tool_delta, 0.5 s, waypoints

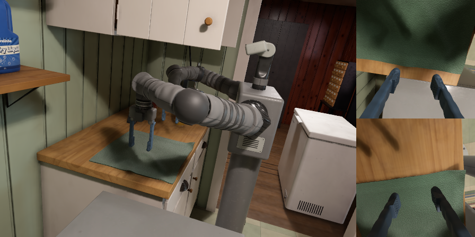R 18 450 1316, 3 100 0, 96 -2 -29, 62. L -94 449 942, 2 100 -1, 96 -2 -27, 62. Camera 579, 4 32 95, 99 -14 0

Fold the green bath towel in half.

R496462498503500499500 L505463499502499501500
